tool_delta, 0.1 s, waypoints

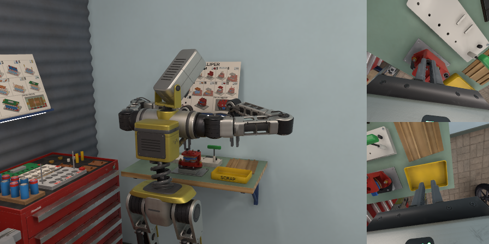R 257 470 1743, 5 99 13, 93 0 -37, 17. L 14 527 1899, 0 100 0, 100 0 7, 11. Base. Camera 651, 0 20 98, 100 1 0

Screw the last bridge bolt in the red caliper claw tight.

R500500500 L500500500500500581489 B500500500
